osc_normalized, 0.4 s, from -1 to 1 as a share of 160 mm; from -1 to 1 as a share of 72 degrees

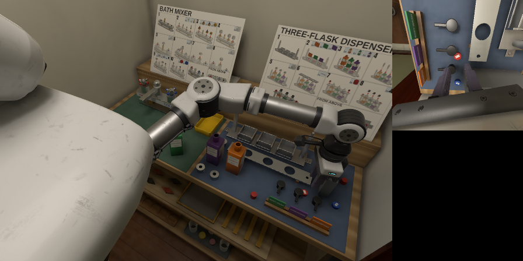R 597 -488 89, -1 -1 -100, 99 15 -1, 30. Camera 97 -315 676, 66 30 -69, 40 -91 -1

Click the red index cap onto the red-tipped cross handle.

[0.004, 0.003, -0.160, 0.000, -0.004, 0.005, 0.51]
